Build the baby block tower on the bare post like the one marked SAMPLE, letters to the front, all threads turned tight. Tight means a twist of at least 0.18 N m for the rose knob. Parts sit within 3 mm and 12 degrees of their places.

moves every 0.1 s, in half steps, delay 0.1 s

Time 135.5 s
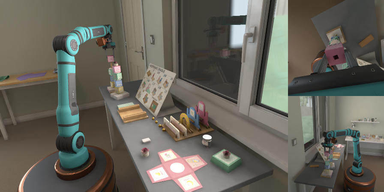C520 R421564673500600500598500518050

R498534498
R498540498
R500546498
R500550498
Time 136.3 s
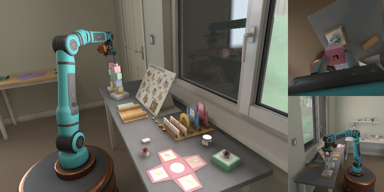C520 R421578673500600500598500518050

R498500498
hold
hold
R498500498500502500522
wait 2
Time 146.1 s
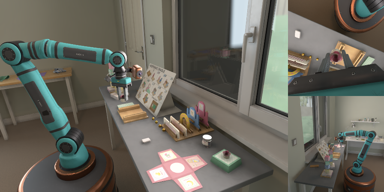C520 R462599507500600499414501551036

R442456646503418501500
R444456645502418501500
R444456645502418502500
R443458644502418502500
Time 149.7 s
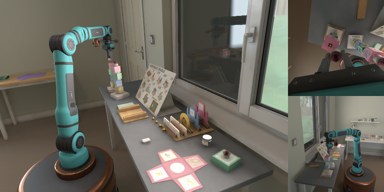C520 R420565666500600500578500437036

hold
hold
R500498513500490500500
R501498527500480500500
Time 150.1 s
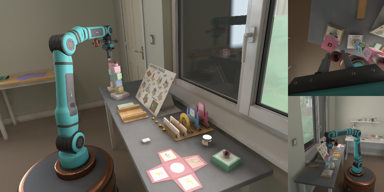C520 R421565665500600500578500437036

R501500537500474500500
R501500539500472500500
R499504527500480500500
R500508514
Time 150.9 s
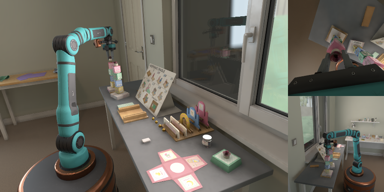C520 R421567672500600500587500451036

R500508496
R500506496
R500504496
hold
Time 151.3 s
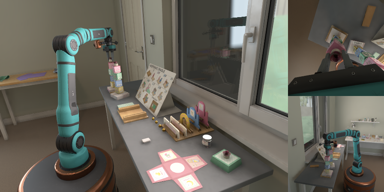C520 R421569673500600500587500451036

hold
hold
R499504498
R499508498500508500500
R499508498500546500500
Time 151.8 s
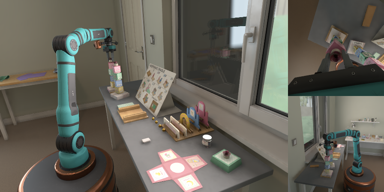C520 R421570672500600500587500451036

R501502497500590500500
R501500497500624500500
R500500497500640500500
R500500497501646498500
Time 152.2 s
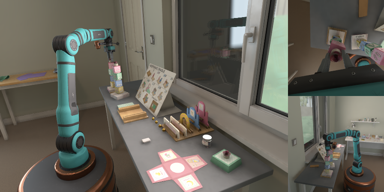C520 R421571673500600500562500421036

R501500498501648498500
R500500498500648498500
R500500498500648500500
R500500498500648500500
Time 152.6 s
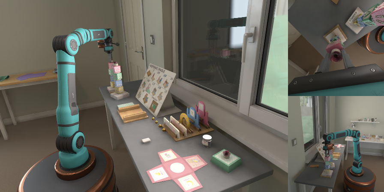C520 R421571673500600500484500401036

R501500497500648500500
R501500497500648500500
R500500497500646500500
R499500497500646500500
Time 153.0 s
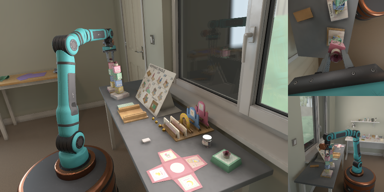C520 R421571673500600500416500446036

R501500498500648500500
R500500498500648500500
R500500498500648500500
R499500498500648500500
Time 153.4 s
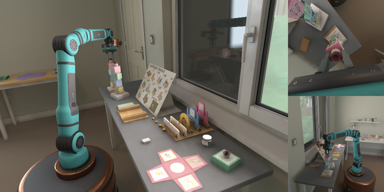C520 R421571673500600500403500526036

R501500497500648500500
R500500497500648500500
R500500497500648500500
R499498497500648500500
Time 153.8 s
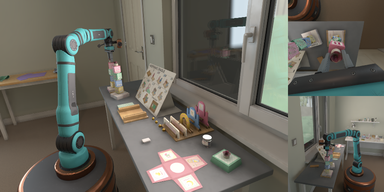C520 R421571673500600500454500589036

R500498498500648500500
R500498498500646500500
R500498498500646500500
R501498497500646500500
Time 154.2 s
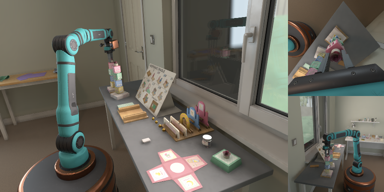C520 R421571673500600500536500593036

R501498497500648500500
R500498497500646500500
R499498497500640500500
R501498498500600500500
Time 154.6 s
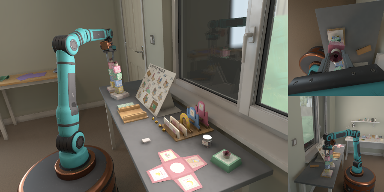C520 R421571673500600500593500536036

R500498498502556500500
hold
hold
hold
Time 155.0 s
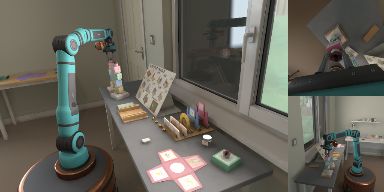C520 R421571673500600500600500493036

hold
R500498498500500500513
hold
hold
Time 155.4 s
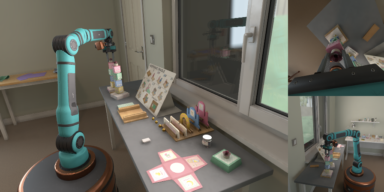C520 R421571673500600500600500492047

hold
R498496496500474500500
R500496496500430500500
R500498496500388500500
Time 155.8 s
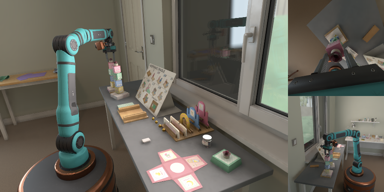C520 R421571673500600500600500499049

R500498498500366500500
R498498498500356500500
R499496497500354500500
R500496497500354500500
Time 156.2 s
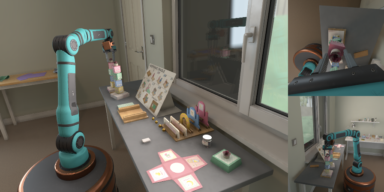C520 R421571673500600500574500567049

R500496497501354499500
R499498498502354499500
R499498496502354499500
R498496496500354500500
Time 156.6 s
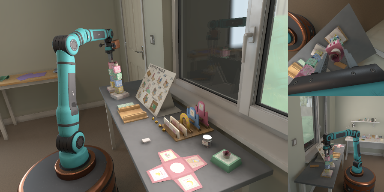C520 R421571673500600500500500600049

R498496496500354500500
R499496497500354500500
R499498497502354501500
R500498497503354500500
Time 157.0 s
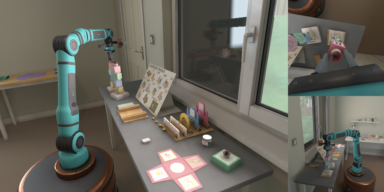C520 R421571673500600499426500567049

R501498497502354499500
R499496498502354499500
R500496498500354500500
R500496498500354500500
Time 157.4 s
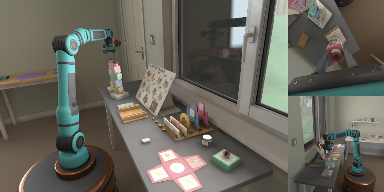C520 R421571673500600500400500490049

R499496496500354500500
R499496497500354500500
R498496496499354502500
R500498497500354503500
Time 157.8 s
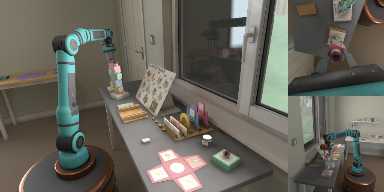C520 R421571673501600500440500420049

R499498498501354502500
R499498498501354502500
R500496496500352500500
R498496496500352500500
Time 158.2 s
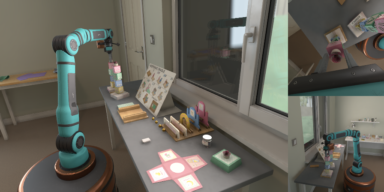C520 R421571673500600500520500402049

R499496497500354500500
R499496497500380500500
R500498497499424499500
hold
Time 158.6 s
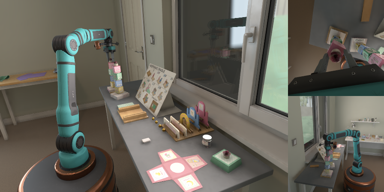C520 R421571673500600501582500443049

R499498498500488500500
R499496498500496500475
hold
hold
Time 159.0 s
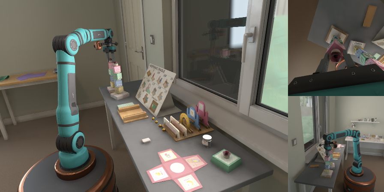C520 R421571673500600500588500452036

hold
R500496496500526500500
R500496496500570500500
R500496496500612500500
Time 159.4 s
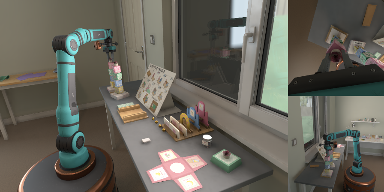C520 R421571673500600500584500446035

R499496496500636500500
R500496497500644500500
R499496497500646500500
R499496497500646500500
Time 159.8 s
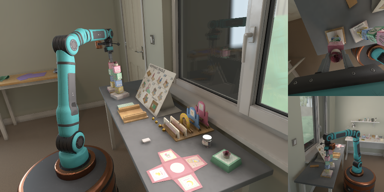C520 R421571673500600500525500403035

R498496498500646500500
R500496498500646500500
R499496498500646500500
R499496498500646500500
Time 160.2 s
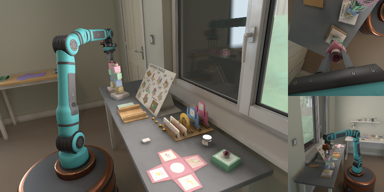C520 R421571673500600500445500416035

R499496498500646500500
R500496497500646500500
R499496497500646500500
R499496498500648500500
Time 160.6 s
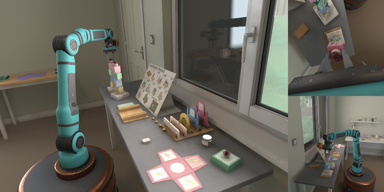C520 R421571672500600500401500484035

R500496498500648500500
R500496498500646500500
R499496498500646500500
R501496497500646500500
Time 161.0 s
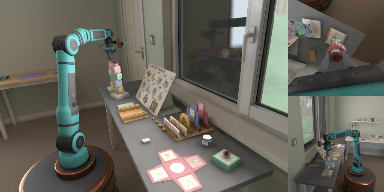C520 R421571673500600500422500563035

R500496497500646500500
R499496497500646500500
R501496498500646500500
R500496498500646500500
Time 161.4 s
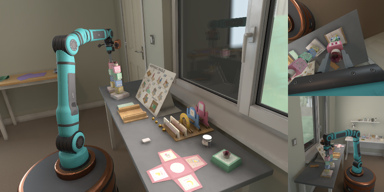C520 R421571673500600500494500600035

R500496498500648500500
R501496498500648500500
R501496497500646500500
R500496497500646500500
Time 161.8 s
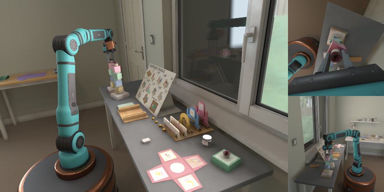C520 R421571673500600500571500571035

R501496496500646500500
R500496496500622500500
R501494496500578500500
hold
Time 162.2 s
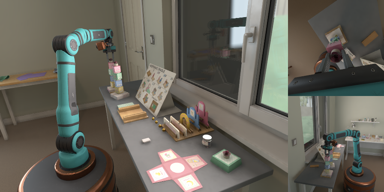C520 R421571673500600500600500502035

hold
hold
hold
R500494496500500500514
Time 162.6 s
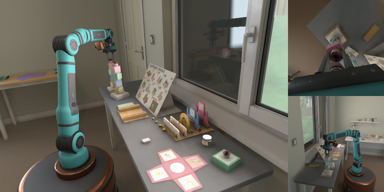C520 R421571673500600500600500492035

hold
hold
hold
R500498498500490500500
R500498498500452500500
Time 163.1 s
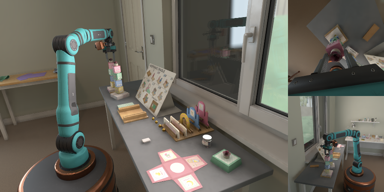C520 R421571672500600500600500492049

R500498498500408500500
R498498498500376500500
R498498498500360500500
R499498497500356500500
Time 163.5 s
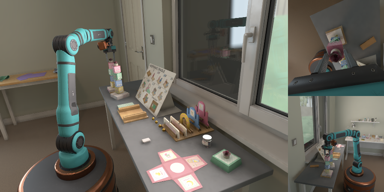C520 R421571673500600500595500532049

R499496497500354500500
R500496497500354500500
R499496496502354499500
R498498496502354499500
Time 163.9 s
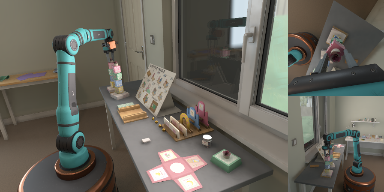C520 R421571673500600500541501591049

R499498496502354500500
R500496498500354500500
R500496498500354500500
R499496497500354500500
